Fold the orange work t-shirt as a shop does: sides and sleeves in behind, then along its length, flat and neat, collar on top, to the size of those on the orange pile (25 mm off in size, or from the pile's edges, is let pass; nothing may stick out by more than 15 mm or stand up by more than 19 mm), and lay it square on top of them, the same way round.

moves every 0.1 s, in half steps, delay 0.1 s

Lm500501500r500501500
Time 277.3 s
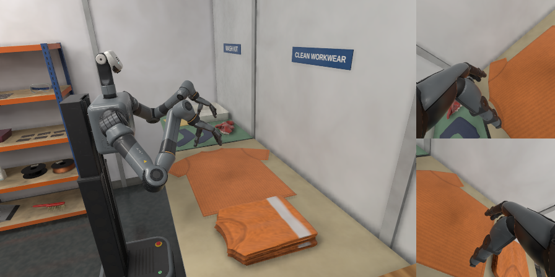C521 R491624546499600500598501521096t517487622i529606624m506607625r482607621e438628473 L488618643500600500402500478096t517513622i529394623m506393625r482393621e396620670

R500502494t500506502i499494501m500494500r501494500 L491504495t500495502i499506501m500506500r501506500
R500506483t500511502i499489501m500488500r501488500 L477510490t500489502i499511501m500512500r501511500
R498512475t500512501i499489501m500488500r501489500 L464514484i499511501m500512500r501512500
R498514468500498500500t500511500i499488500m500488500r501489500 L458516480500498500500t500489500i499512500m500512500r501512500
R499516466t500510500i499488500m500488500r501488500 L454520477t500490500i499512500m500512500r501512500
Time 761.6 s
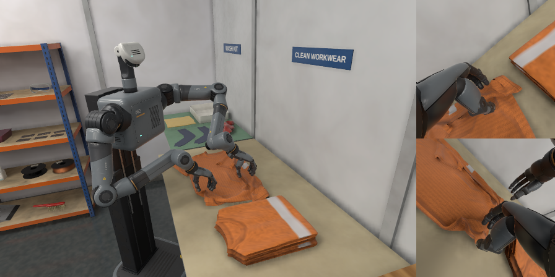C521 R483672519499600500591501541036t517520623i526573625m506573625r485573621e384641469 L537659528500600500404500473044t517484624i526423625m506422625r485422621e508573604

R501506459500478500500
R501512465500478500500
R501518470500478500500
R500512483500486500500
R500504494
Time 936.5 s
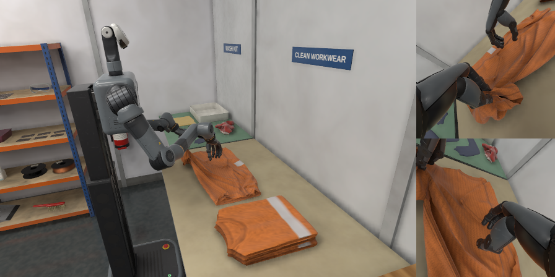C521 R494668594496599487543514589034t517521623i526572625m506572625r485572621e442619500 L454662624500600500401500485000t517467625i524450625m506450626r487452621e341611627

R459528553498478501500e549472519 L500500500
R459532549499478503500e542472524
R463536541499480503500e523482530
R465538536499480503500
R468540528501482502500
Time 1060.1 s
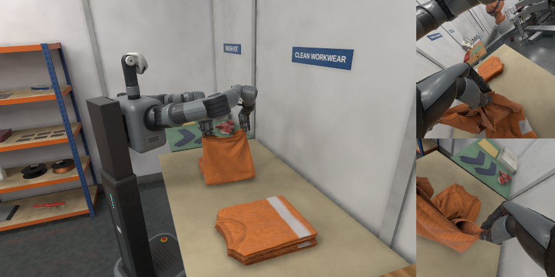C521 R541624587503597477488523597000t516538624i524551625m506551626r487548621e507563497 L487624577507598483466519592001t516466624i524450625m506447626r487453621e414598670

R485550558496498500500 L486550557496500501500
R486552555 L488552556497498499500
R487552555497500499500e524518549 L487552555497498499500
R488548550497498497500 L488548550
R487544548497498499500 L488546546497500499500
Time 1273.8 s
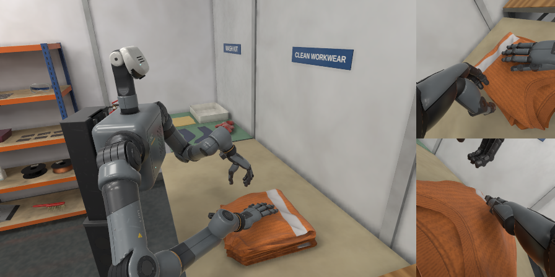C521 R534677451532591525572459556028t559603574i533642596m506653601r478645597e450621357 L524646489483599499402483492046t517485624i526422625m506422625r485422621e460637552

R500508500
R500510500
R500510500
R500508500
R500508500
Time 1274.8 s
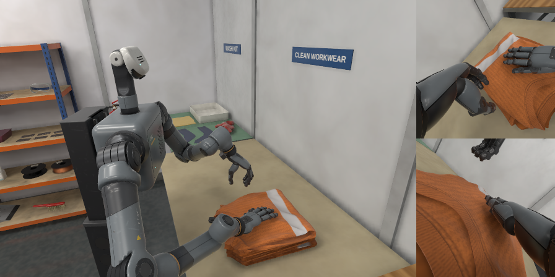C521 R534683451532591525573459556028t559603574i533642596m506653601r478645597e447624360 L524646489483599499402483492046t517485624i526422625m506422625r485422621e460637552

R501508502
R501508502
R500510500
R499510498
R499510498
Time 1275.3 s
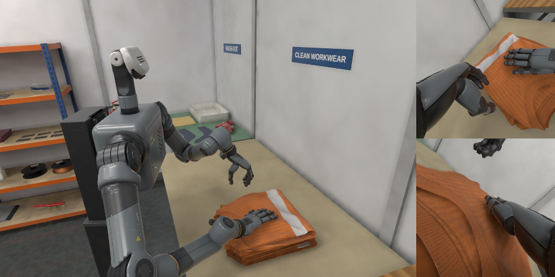C521 R534685451532591525572460556028t559603574i533642596m506653601r478645597e446626361 L524646489483599499402483492046t517485624i526422625m506422625r485422621e460637552

R498508501
R499508503
R500508500m500500501
R502510499
R500510500
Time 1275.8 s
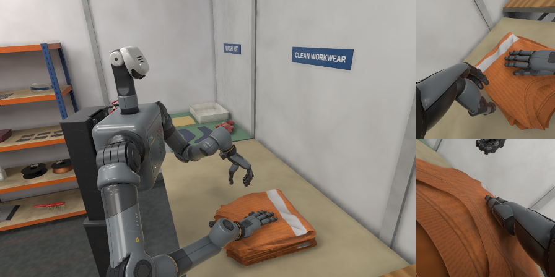C521 R534687451532591525572459556029t559603574i533643596m506654601r478645597e445627362 L524646489483599499402483492046t517485624i526422625m506422625r485422621e460637552

R500510500
R500510500
R500510500m500499501
R500510500
R500510500
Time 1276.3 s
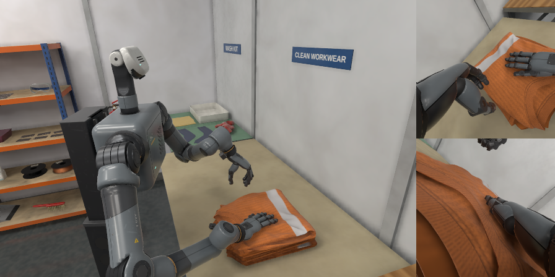C521 R534690451532591525572459556029t559603574i533643596m506654601r478645596e444630364 L524646489483599499402483492046t517485624i526422625m506422625r485422621e460637552

R500510500i500500501m500498501r500499501
hold
Rm500498502
hold
Rr500499501
Ri500499501m500498503
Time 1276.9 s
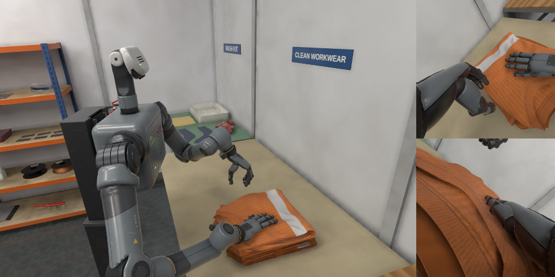C521 R534691451533591525572459556029t559603574i533644596m506653600r478644597e443630365 L524646489483599499402483492046t517485624i526422625m506422625r485422621e460637552

R499506498
R499510498
R499512498i500498501
hold
R500512500m500497503
hold
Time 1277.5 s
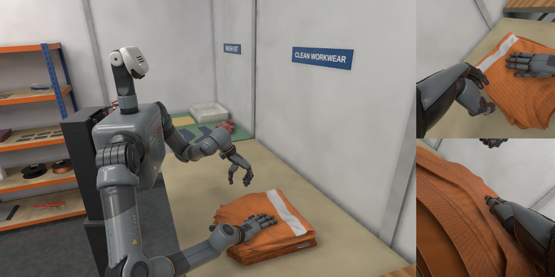C521 R534691451533591525572458556029t558603574i533643596m506654600r478645596e442631366 L524646489483599499402483492046t517485624i526422625m506422625r485422621e460637552

R499512498m500497504r500498502
R499514498t499501499i500498503
R499514498m500496505
hold
Rm500495505r500498503
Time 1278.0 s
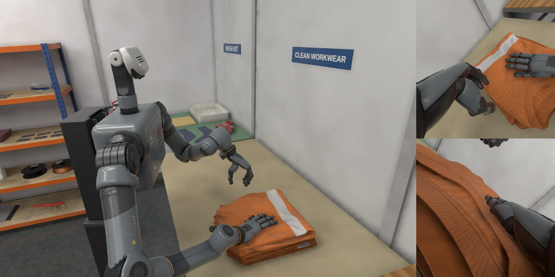C521 R534692451534591526572457555029t558604574i533643595m506654600r478645596e441632367 L524646489483599499402483492046t517485624i526422625m506422625r485422621e460637552

hold
R500500500499500503500i500497503m500495505
Rt500500501
Ri500498503
Rt501499500
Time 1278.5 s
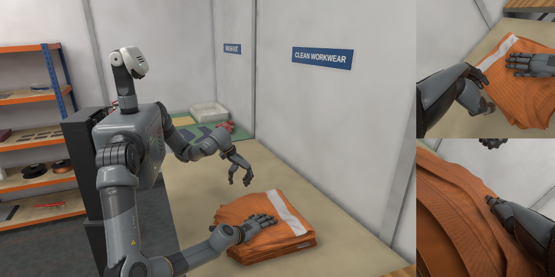C521 R534691451534590526571457555027t558603574i533642597m506652602r478644598e441632367 L524646489483599499402483492046t517485624i526422625m506422625r485422621e460637552

Rt498501500i500499502
Rt499500500m500498503
Ri500499501r500499501
hold
Rt501500500i500499500r500499500
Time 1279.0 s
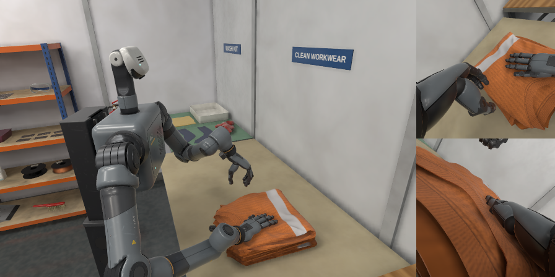C521 R534691451534590526571457555027t557603574i533642598m506652602r478644598e441632367 L524646489483599499402483492046t517485624i526422625m506422625r485422621e460637552

Rm500498502
hold
Ri500499500
R499506496497500503500t501500500i500500501r500500501
R499498496496502506500i500500501
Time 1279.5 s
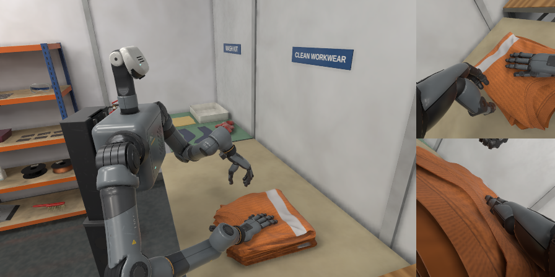C521 R534691451534590526572457555028t559603574i533642596m506652602r478644597e442632367 L524646489483599499402483492046t517485624i526422625m506422625r485422621e460637552

R499488498498504505500t499500500
R504480499498506505500i500499501
R504474499497506503500
R506472498497506503500i500500499m500499501r500500499
R510470498498508505500m500501499
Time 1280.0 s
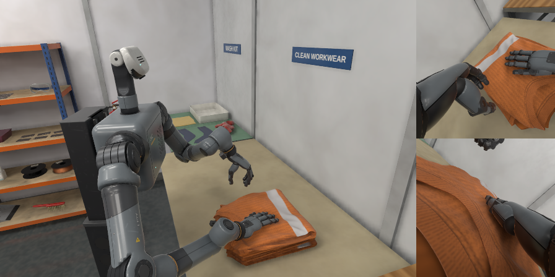C521 R535686451532592523575461553027t558603574i533642597m506651604r478644598e447627362 L524646489483599499402483492046t517485624i526422625m506422625r485422621e460637552

R514466497497508503500i500501499m500502498r500501499
R517466493497508503500m500502498
R520470492497508503500
R527472491499508503500
R528474489499508503500e532476494
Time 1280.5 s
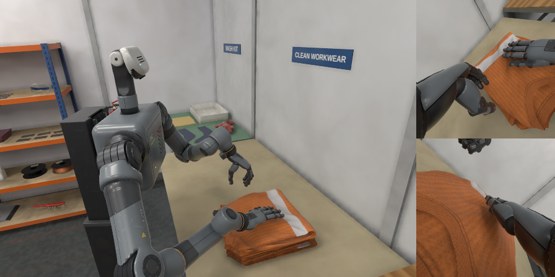C521 R539679449530594518580465548028t558603574i533643596m506653602r478644597e453622359 L524646489483599499402483492046t517485624i526422625m506422625r485422621e460637552

R530476488497508503500e532476494
R532480487498508505500
R532482487498508505500
R530484488497508503500
R528488489498508501500
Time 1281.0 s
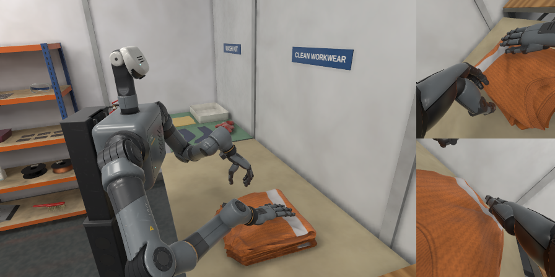C521 R547673445528595514585469542028t558603574i533643596m506653602r478644597e460617358 L524646489483599499402483492046t517485624i526422625m506422625r485422621e460637552

R528490489498508501500
R526492490499506503500
R522494491499504503500
R517496493499504503500
R509496496
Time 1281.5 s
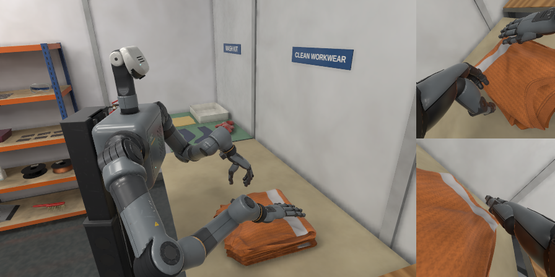C521 R554671442527596511588471538028t558603574i533643596m506653602r478644597e465615359 L524646489483599499402483492046t517485624i526422625m506422625r485422621e460637552

R504498499
hold
hold
R494498502498496501500 L504504500
R486494503496492501500 L509508501501498497500
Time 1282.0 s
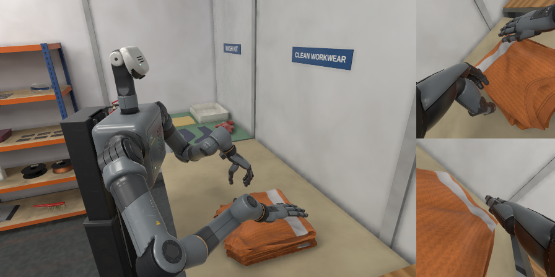C521 R556670442526596511589472537028t558603574i533643596m506653602r478644597e466614360 L524646489483599499402483492046t517485624i526422625m506422625r485422621e460637552

R483492505497490503500 L512510502
R481492507497488503500 L512512504500496496500
R480490508497486503500 L515514505500496496500
R476490510498486505500 L514516503500496496500
R476490510496486506500 L514518503500496496500
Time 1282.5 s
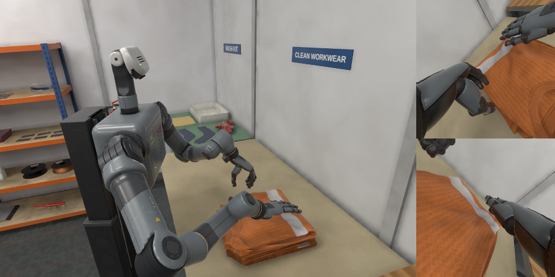C521 R550667444522597511584476548028t558603574i533643596m506653602r478644597e467608356 L528650489486599499402486489046t517485624i526422625m506422625r485422621e460637552

R474490510496484506500e514464488 L514520503500496496500
R472490511496482506500 L514520503500496496500
R472492511494482507500 L512522502500496496500
R470492512494482507500 L512524502500496494500
R470494512496482506500 L510526503500496494500
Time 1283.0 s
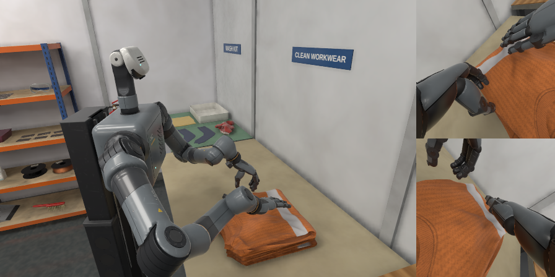C521 R542665447515599509576483563028t558603574i533643596m506653602r478644597e471599354 L532656490491600499401491485046t517485624i526422625m506422625r485422621e458637553

R470496512496482506500 L507526501500496496500
R471498514496482506500 L507526501502496495500
R472502516496484506500 L506526500500496496500
R474506515496484506500 L506524500500496494500
R477510513495484504500 L504524500
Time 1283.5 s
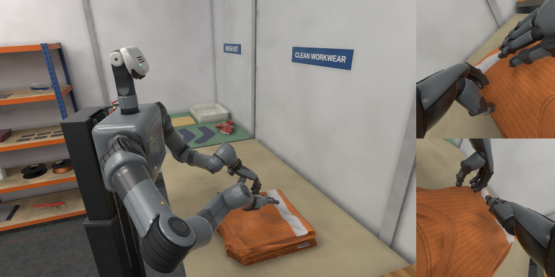C521 R535665450509599507567488574028t558603574i533643596m506653602r478644597e473595353 L534662490495600500402495482046t517485624i526422625m506422625r485422621e457638553

R479512513495484504500 L503522501500496496500
R483514511496486506500 L503520501500496496500
R489514509498488505500 L500518500500498496500
R490516508497490503500 L500516500500498496500
R494514507499492503500 L500514500
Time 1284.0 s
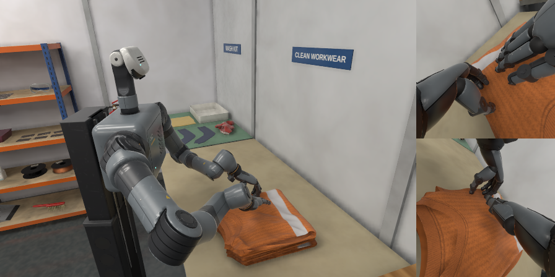C521 R530669453504600505556494582028t558603574i533643596m506653602r478644597e477592355 L535668490499600500402499479046t517485624i526422625m506422625r485422621e454638553

R497508503499494503500 L500508500
hold
hold
hold
L500502500
L500504500
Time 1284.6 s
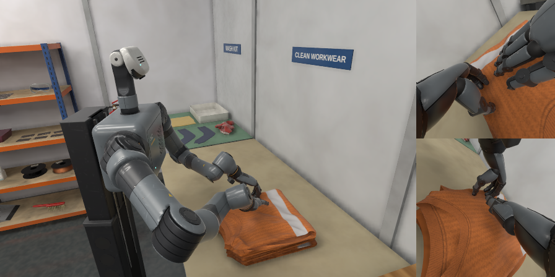C521 R530670454503600504554495584028t558603574i533643596m506653602r478644597e478592356 L535669491500600500402500479046t517485624i526422625m506422625r485422621e453639553

L500504500500498500500
L500504500
L500504500
L500506500
hold
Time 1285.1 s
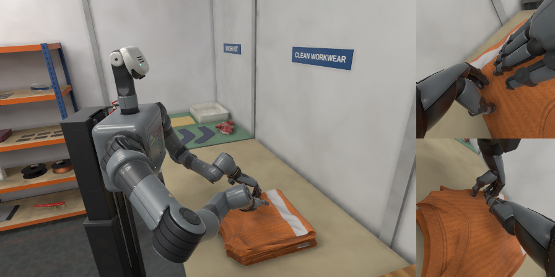C521 R530670454503600504554495584028t558603574i533643596m506653602r478644597e478592356 L535670490500600500402500478046t517485624i526422625m506422625r485422621e453639553

L498504501
L500506500m500499500
L501506502
L500504500e502496506
L500506500
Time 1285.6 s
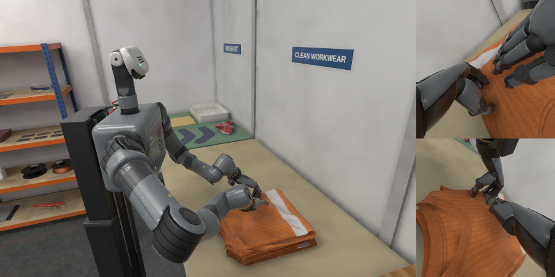C521 R530670454503600504554495584028t558603574i533643596m506653602r478644597e478592356 L535672491500600500402500478046t517485624i526422625m506422624r485422621e453638553

L500506500
L500506500
L500506500
L500506500
L500506500
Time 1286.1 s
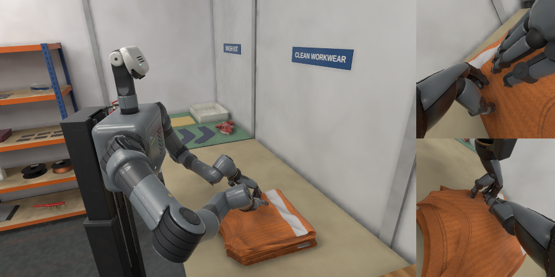C521 R530670454503600504554495584028t558603574i533643596m506653602r478644597e478592356 L535673491500600500402500478046t517485624i526422625m506422624r485422621e453638554

L500506500
L498508501
L498510501
L500500500r500500499
hold
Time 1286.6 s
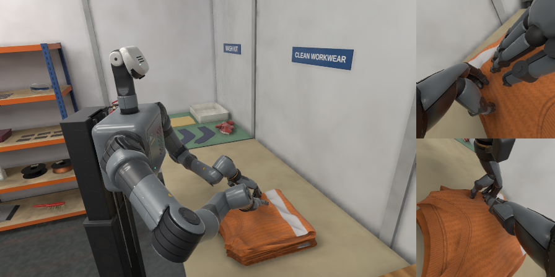C521 R530670454503600504554495584028t558603574i533643596m506653602r478644597e478592356 L535673491500600500402500478046t517485624i526422625m506422624r485422621e453638554

hold
Lm500500501
Lt501500500
Li500501501r500500501
hold
R500502500
R500508500502500499500 Li500501500
R500516500504502499500
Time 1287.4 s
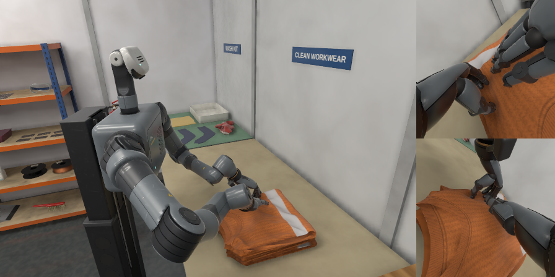C521 R530670454503600504554495584028t558603574i533643596m506653602r478644597e478592356 L535673491500600500402500478046t517484624i526422626m506422625r485422621e453638553

R502520499505502496500 Lt500500499i500500499
R502524499507502495500
R500528500507502495500 Lt499500500m500500499
R499530498507502495500
R501528497507502495500
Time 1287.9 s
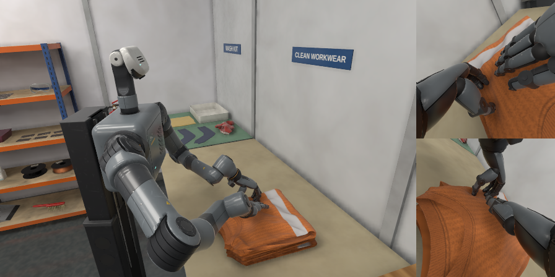C521 R530676454506599509555489583028t558603574i533643596m506653602r478644597e475598356 L535673491500600500402500478046t517485623i526422625m506422625r485422621e453638553

R501528497507502497500
R502524495506502498500
R503518492503502497500 Lm500500501
R503510486
R503504481502500499500
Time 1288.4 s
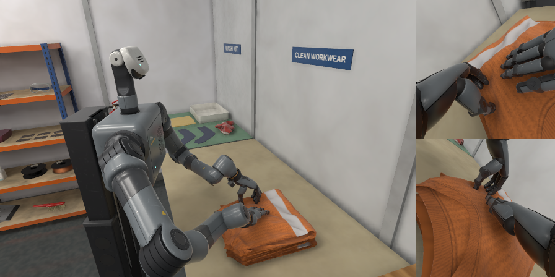C521 R530683453510599514556483581029t558603574i533643596m506653602r478644597e469605356 L535673491500600500402500478046t517484623i526422625m506422624r485422621e453638553

R506500478
R506500478
R506500478
R504500479
R504500479
